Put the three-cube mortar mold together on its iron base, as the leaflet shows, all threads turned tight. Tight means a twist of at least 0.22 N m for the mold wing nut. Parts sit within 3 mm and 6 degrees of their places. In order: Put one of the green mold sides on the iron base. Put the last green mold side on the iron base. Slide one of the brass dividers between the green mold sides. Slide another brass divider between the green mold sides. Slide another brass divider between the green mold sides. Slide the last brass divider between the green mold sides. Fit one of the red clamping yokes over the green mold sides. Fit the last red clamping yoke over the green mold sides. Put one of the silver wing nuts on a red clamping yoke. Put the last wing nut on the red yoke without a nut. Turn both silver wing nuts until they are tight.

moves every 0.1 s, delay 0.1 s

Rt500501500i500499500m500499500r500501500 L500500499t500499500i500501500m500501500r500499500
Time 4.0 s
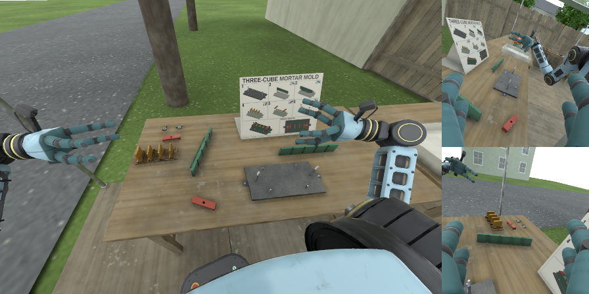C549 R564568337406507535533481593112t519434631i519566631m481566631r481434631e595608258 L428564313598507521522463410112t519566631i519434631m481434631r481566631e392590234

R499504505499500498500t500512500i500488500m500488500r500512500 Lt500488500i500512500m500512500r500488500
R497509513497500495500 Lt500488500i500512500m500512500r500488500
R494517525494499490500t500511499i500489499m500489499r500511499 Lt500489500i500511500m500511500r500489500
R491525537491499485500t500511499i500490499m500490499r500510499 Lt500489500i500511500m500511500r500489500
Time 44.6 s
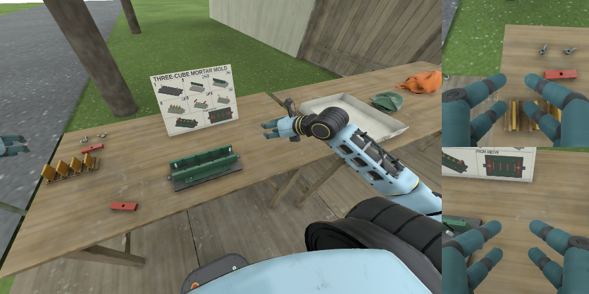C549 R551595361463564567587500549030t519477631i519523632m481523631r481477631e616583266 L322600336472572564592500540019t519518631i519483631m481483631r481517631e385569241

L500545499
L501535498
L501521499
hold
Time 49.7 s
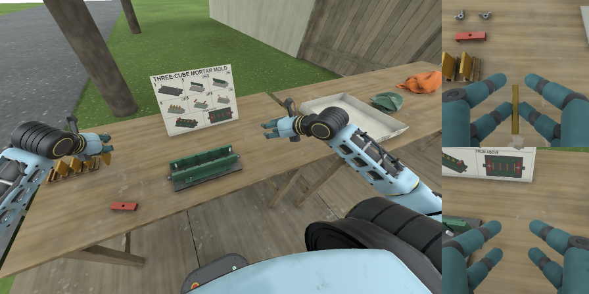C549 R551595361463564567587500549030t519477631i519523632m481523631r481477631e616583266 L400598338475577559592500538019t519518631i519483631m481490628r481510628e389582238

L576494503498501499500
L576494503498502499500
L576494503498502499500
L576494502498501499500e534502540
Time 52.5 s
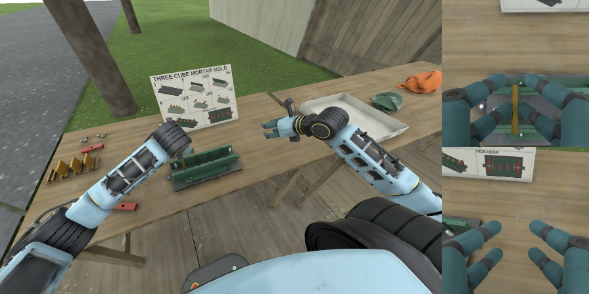C549 R551595361463564567587500549030t519477631i519523632m481523631r481477631e615583266 L463607341480582553593500536019t519518631i519483631m481490628r481510628e419588265

L499510499
L500509499
L500509498502500500500
L501510496504500501500
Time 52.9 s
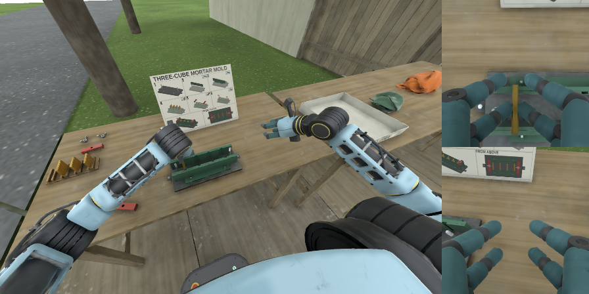C549 R551595361463564567587500549030t519477631i519523632m481523631r481477631e615583266 L462610341480582553593500536019t519518631i519483631m481490628r481510628e419589264

L502513494506500502500e494506492
L503516493508500503500
L502520493508500503500e497513487
L501521494508500503500e502519484
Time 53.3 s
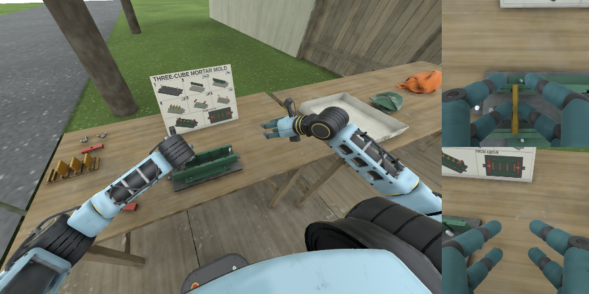C549 R551596361463564567587500549030t519477631i519523632m481523631r481477631e615583266 L463615339478577559593500536019t519518631i519483631m481490628r481510628e417592261

L501520495e505521484
L501519496504500501500e506518487
L500513497e504512491
hold
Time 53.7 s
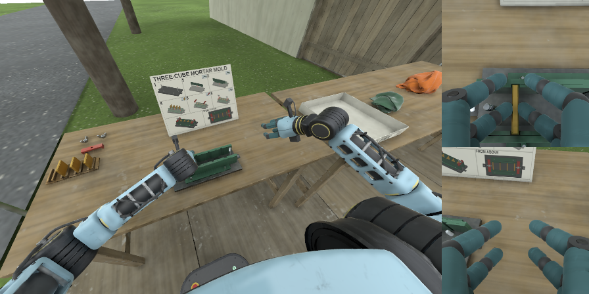C549 R551595361463564567587500549030t519477631i519523632m481523631r481477631e615583266 L463620338476574563593500536019t519518631i519483631m481490628r481510628e419597257

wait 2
L500501499
hold
Li500501500m500495503r500505503
Lm500491504r500509504
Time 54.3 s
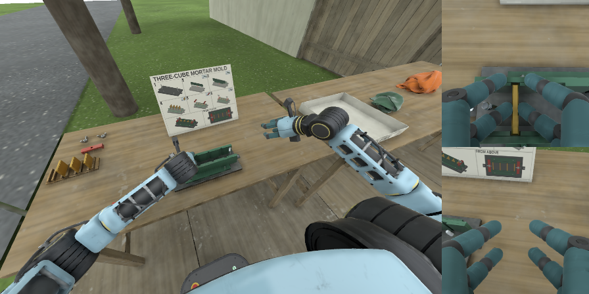C549 R551595361463564567587500549030t519477631i519523632m481523631r481477631e615583266 L463621338476574563593499536019t519518631i519483631m481490628r481510628e419598256

L499499499m500490504r500510504
L499489499m500494502r500506502e504501501
L499476500r500501500e508501503
L496458502
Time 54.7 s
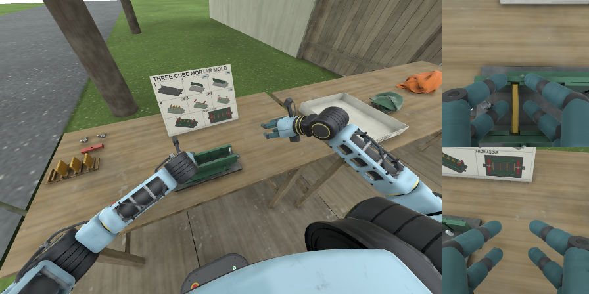C549 R551595361463564567587500549030t519477631i519523632m481523631r481477631e615583266 L463620338476574563593500536018t519518631i519483631m481484631r481519632e419598256

L492445505
L483438511
L475439518m500500499
L463448526500499501500m500501499e490473518
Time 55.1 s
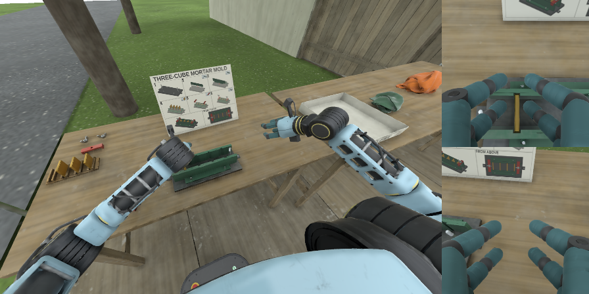C549 R551596361463564567587500549030t519477631i519523632m481523631r481477631e615583266 L461604340477574563593499536018t519518631i519483631m481482632r481518631e420594261

L454459533e486474513
L446474537501499501500e483477508
L442487540e483481504
L440498541e485485501
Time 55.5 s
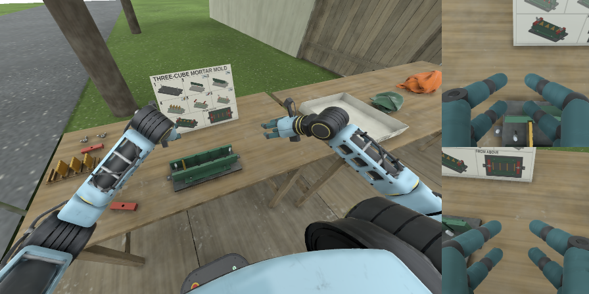C549 R551595361463564567587500549030t519477631i519523632m481523631r481477631e615583266 L447592351475574563593500536018t519518631i519483631m481483631r481518631e416586265

L438505542501499500500e487487500
L437510539e488488500
L435513534
L432515526502499501500
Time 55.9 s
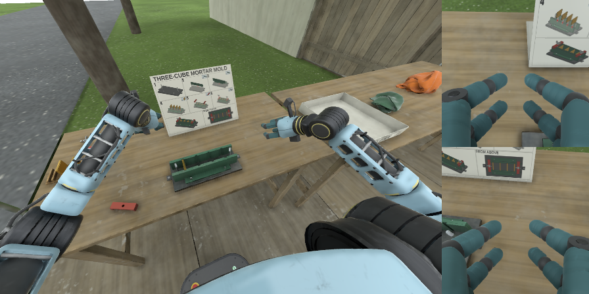C549 R551595361463564567587500549030t519477631i519523632m481523631r481477631e616583266 L429593364475574562593500537018t519518631i519483631m481483631r481518631e413582265

L429516518
L427516509502499501500
L426517501
L426517493e477499482
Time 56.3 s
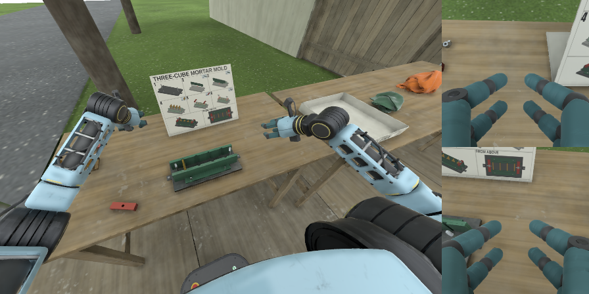C549 R551595361463564567587500549030t519477631i519523632m481523631r481477631e616583266 L407597370475573563593500538018t519518631i519483631m481483631r481518631e408580263

L426517487501499501500e476500479
L427516481e475500477
L429516477501498501500e476501476
L431515473
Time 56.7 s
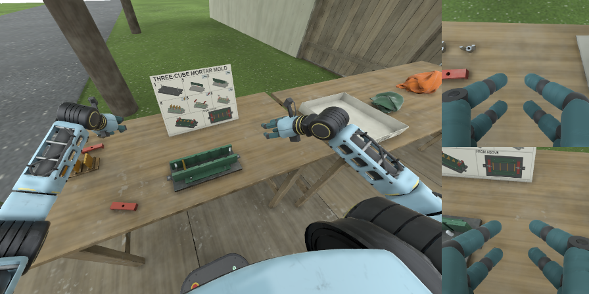C549 R551595361463564567587500549030t519477631i519523632m481523631r481477631e616583266 L385603367474573563592500538018t519518631i519483631m481483631r481518631e401580256

L432515470
L434514467
L434514464
L436514462501499500500
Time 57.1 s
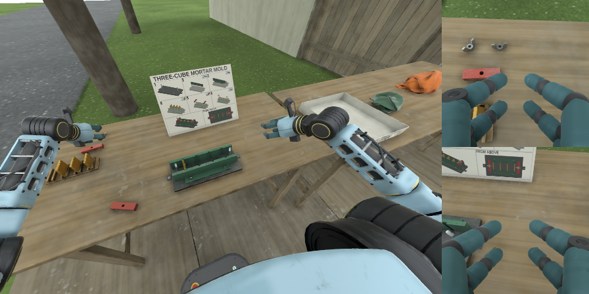C549 R551595361463564567587500549030t519477631i519523632m481523631r481477631e616583266 L364607358473573563592500539018t519518631i519483631m481483631r481518631e394581248

L437513461
L441512462
L447511464500499501500
L456509469e489495484
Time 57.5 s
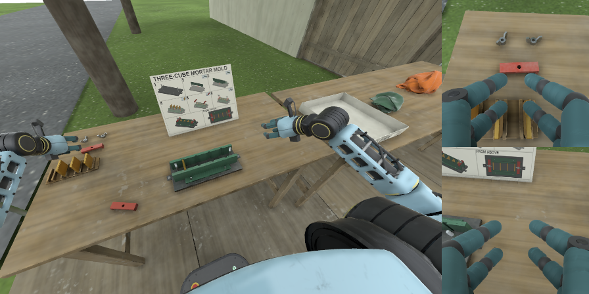C549 R551595361463564567587500549030t519477631i519523632m481523631r481477631e616583266 L345611347473572564592500540018t519518631i519483631m481483631r481518631e390581241

L465507474
L477505482
L488503490500499500500
L496501496
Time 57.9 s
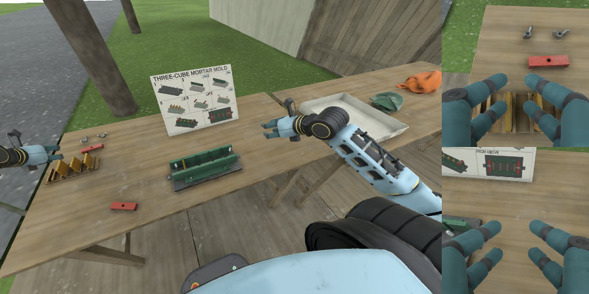C549 R551595361463564567587500549030t519477631i519523632m481523631r481477631e616583266 L334613339472572563592500540018t519518631i519483631m481483631r481518631e388579238

R501500499
hold
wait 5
L501504499i500499500
L501509499
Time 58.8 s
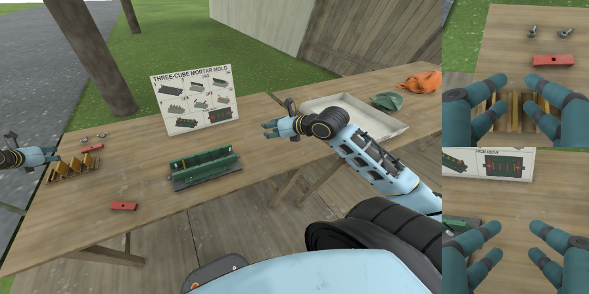C549 R551595361463564567587500549030t519477631i519523632m481523631r481477631e616583266 L334614339472572563591500541018t519518631i519483631m481483631r481518631e388579238

L501516499
L501520499
L500520499
L500517499
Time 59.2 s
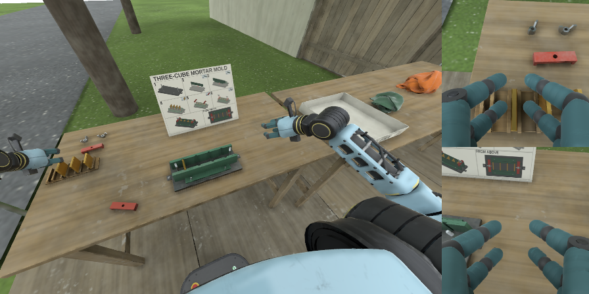C549 R551595361463564567587500549030t519477631i519523632m481523631r481477631e616583266 L334618339472572563591500541019t519518631i519483631m481483631r481518631e389581238

L500511499
hold
hold
L501501499
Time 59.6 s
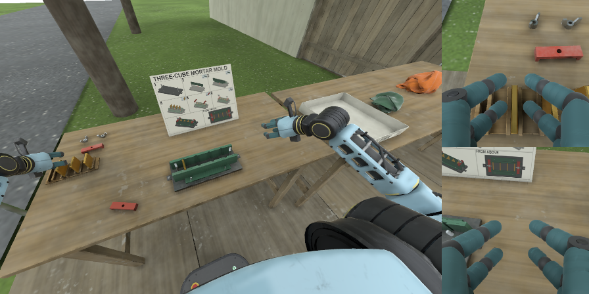C549 R551595361463564567587500549030t519477631i519523632m481523631r481477631e616583266 L334622339472572563591500541019t519518631i519483631m481483631r481518631e389582239

hold
hold
Lm500506501r500493500
Lm500512495r500488495
Lm500512495r500488495
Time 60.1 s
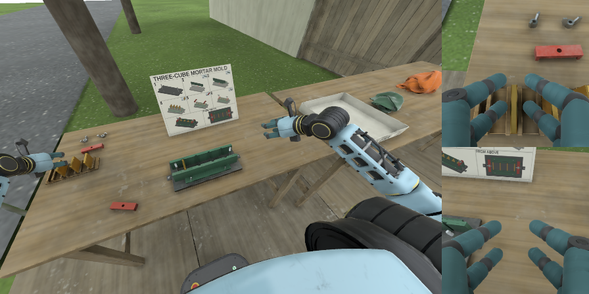C549 R551595361463564567587500549030t519477631i519523632m481523631r481477631e616583266 L334622339472572563591500541019t519518631i519483631m481485631r481514631e389582239

Lm500512495r500488495
Lm500512494r500488494
hold
hold
Lr500489495
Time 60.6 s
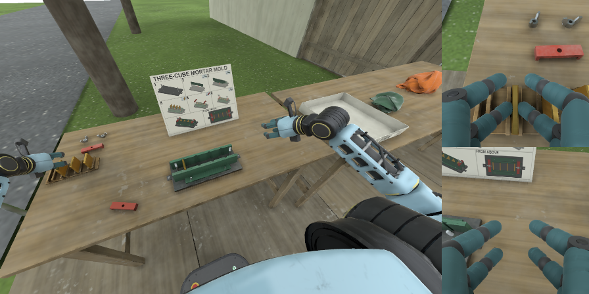C549 R551595361463564567587500549030t519477631i519523632m481523631r481477631e616583266 L334622339472572563591500541019t519518631i519483631m481490629r481510629e389582239

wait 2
L501487499
L503474499
L511457499
L523448498500499500500
L541451498499497499500
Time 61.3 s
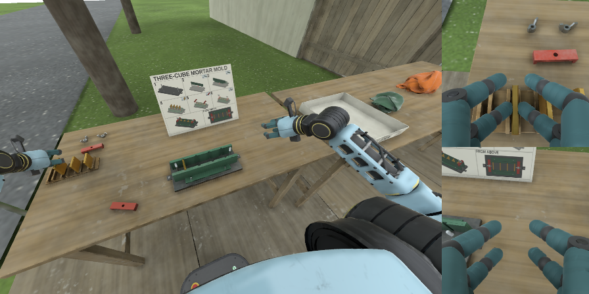C549 R551595361463564567587500549030t519477631i519523632m481523631r481477631e616583266 L335615339471572563591500541019t519518631i519483631m481490629r481510629e388580237

L557462498498496499500e494498486
L569476499497496498500
L575487499497495498500
L578494499497495498500
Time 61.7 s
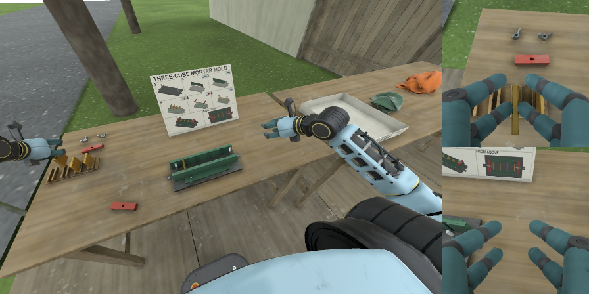C549 R551595361463564567587500549030t519477631i519523632m481523631r481477631e616583266 L352603339470573561590501544019t519518631i519483631m481490629r481510629e386581233

L580497499497495498500
L580498499497495498500
L580498498497495498500e513511517
L580498499497495497500e516510522
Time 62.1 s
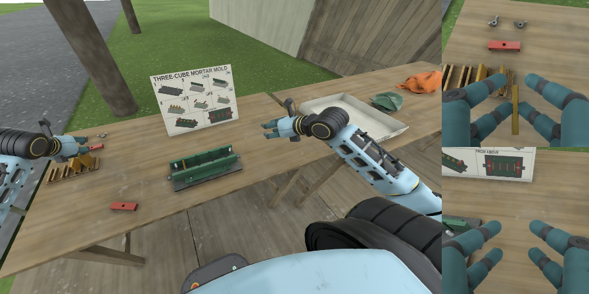C549 R551595361463564567587500549030t519477631i519523632m481523631r481477631e616583266 L375602339467576557587501549019t519518631i519483631m481490629r481510629e390585235

L579497499497495497500e519509526
L579497499497495497500e523510530
L579498499497495498500e527509533
L577498499497495498500e529508534
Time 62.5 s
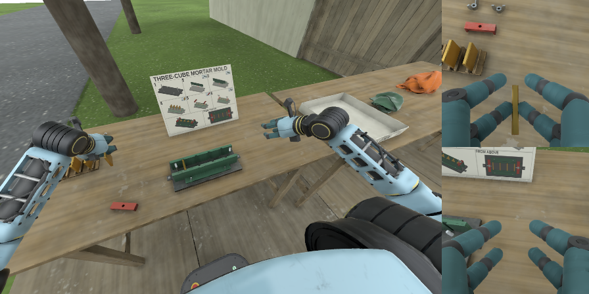C549 R551595361463564567587500549030t519477631i519523632m481523631r481477631e616583266 L399602338466578552584500554019t519518631i519483631m481490629r481510629e396588244

L572498498497496498500
L561497498498497498500
L547498498498497499500
L529499499499498499500
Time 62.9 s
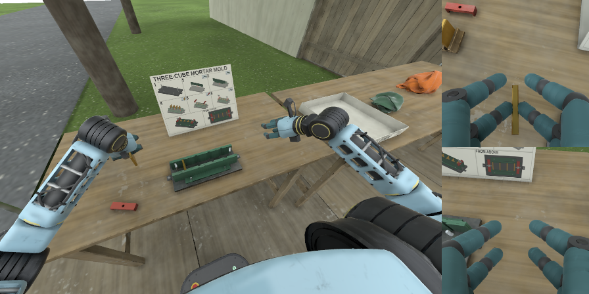C549 R551596361463564567587500549030t519477631i519523632m481523631r481477631e615583265 L420601338465580549582500558019t519518631i519483631m481490629r481510629e404590253

L515499499
hold
hold
hold
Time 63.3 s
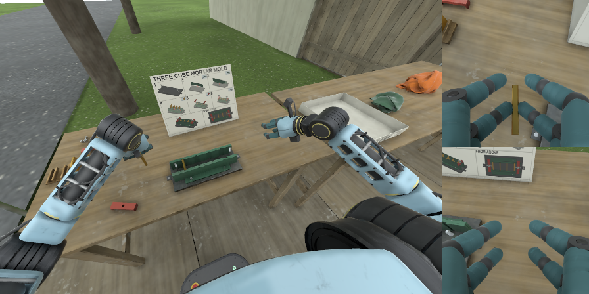C549 R551595361463564567587500549030t519477631i519523632m481523631r481477631e616583265 L426601338465581548581500559019t519518631i519483631m481490629r481510629e406590255

B500500499
B496496490
B490490473
B484483454
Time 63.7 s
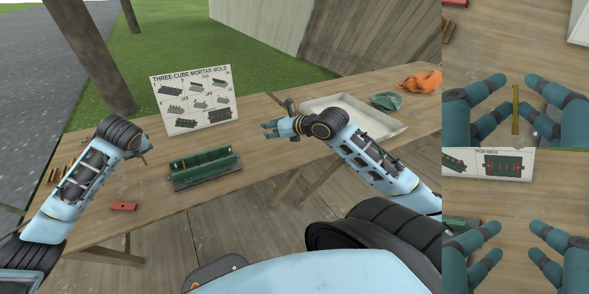C549 R551595360463564567587500549030t519477631i519523632m481523631r481477631e618583263 L426602338466581548581500559019t519518631i519483631m481490629r481510629e409590255

B479479441
B477476436
B477477439
B482481449
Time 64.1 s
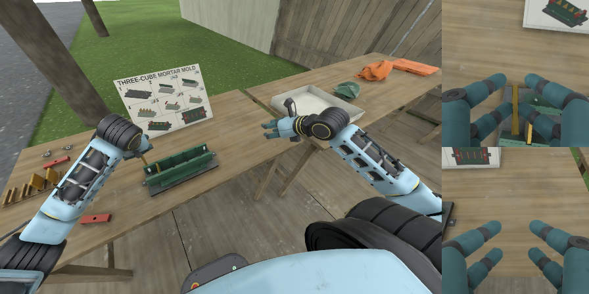C549 R551596360462564567587500549030t519477631i519523632m481523631r481477631e618583263 L426601338465581548581500559019t519518631i519483631m481490629r481510629e408590256

B487488465
B495495484
hold
hold
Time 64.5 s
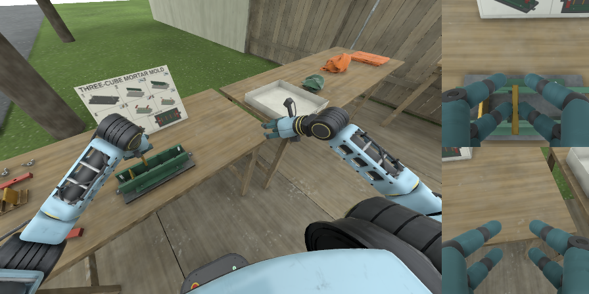C549 R550595361462564567587500549030t519477631i519523632m481523631r481477631e614583266 L425601338465581548581500559019t519518631i519483631m481490629r481510629e405590255

hold
hold
hold
hold
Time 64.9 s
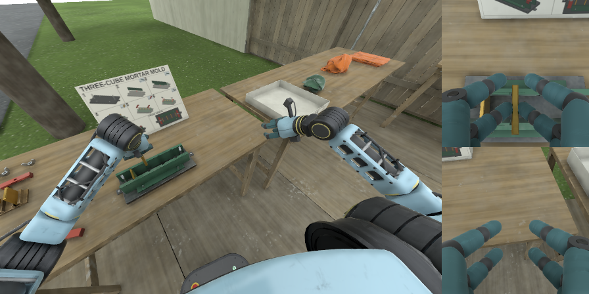C549 R551595361463564567587500549030t519477631i519523632m481523631r481477631e615583266 L426601338465581548581500559019t519518631i519483631m481490629r481510629e406590255

hold
L500505499
L500511499499500499500
L499516499498500499500
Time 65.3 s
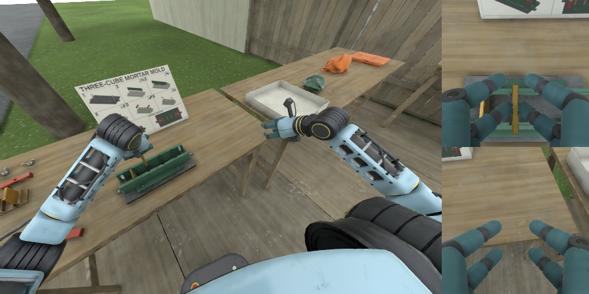C549 R551595361463564567587500549030t519477631i519523632m481523631r481477631e616583265 L426602338465581548581500559019t519518631i519483631m481490629r481510629e407590254

L499517500
L499513499498500499500
L500509499
L500507499
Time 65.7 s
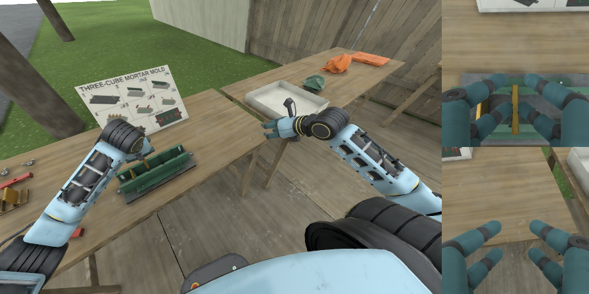C549 R551595361463564567587500549030t519477631i519523632m481523631r481477631e616583265 L425607338466582546581501559019t519518631i519483631m481490629r481510629e407592253

L500507499500500500500
L499508499
L499509499
L500510498502500501500
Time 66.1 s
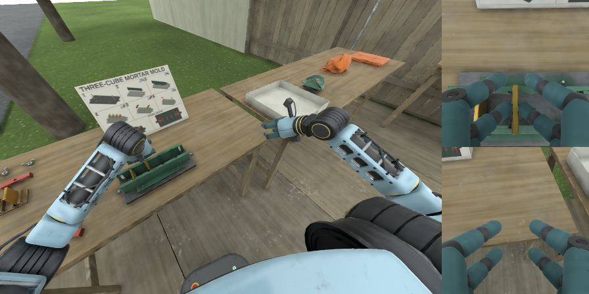C549 R551595361463564567587500549030t519477631i519523632m481523631r481477631e615583266 L425609338466582546581501559019t519518631i519483631m481490629r481510629e407593253

L501512497503500502500
L502515496506500504500
L502520496507500506500
L502523496507500506500
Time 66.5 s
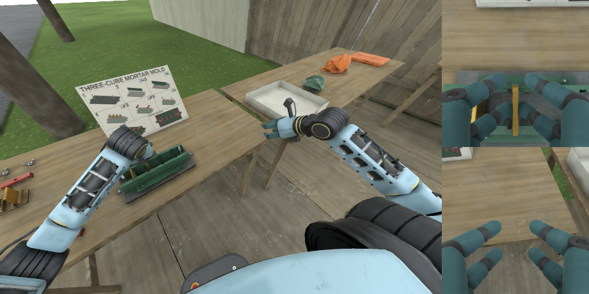C549 R551595361463564567587500549030t519477631i519523632m481523631r481477631e615583266 L426612338464580549581500559019t519518631i519483631m481491628r481510629e407595250

L502524497507500505500
L501523498
L501522498503500502500
L501516498
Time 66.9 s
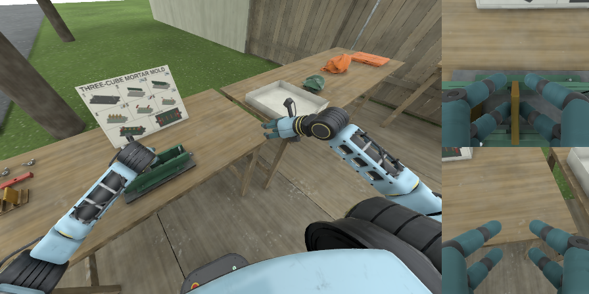C549 R551595361463564567587500549030t519477631i519523632m481523631r481477631e615583266 L426618337460574554581500559019t519518631i519483631m481491628r481510629e407598246

L500511498
hold
hold
hold
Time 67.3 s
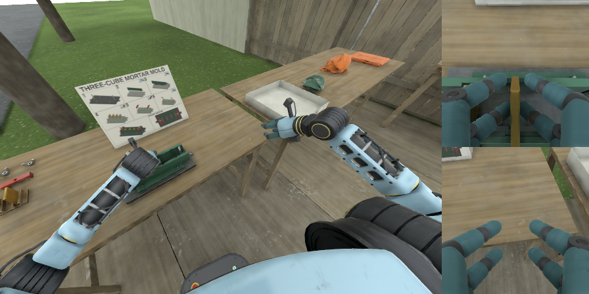C549 R551595361463564567587500549030t519477631i519523632m481523631r481477631e615583266 L427621337460574554581500559019t519518631i519483631m481491628r481510629e407599246

hold
L500493499
L500482499
L500471499
L499462498
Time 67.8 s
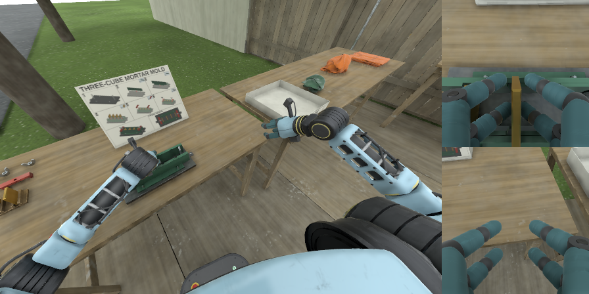C549 R551595361463564567587500549030t519477631i519523632m481523631r481477631e616583265 L427618337460574554581501559019t519518631i519483631m481491628r481510629e407598246

L491459495497502498500
L481458490494503496500
L467467484489505493500e479483496
L456477478486506491500e474483488
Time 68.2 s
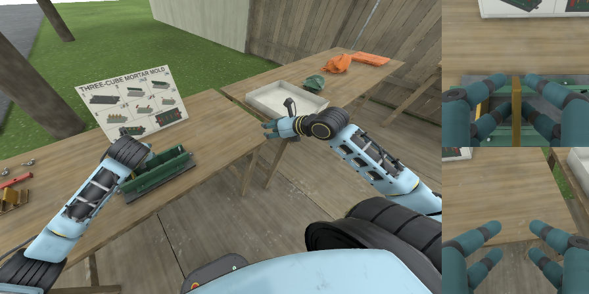C549 R551595361463564567587500549030t519477631i519523632m481523631r481477631e615583265 L424606335463577552582501557019t519518631i519483631m481491628r481510629e404594248

L449488474483507489500
L445494472482507488500
L444498472481507488500
L444500472480507489500e475479483
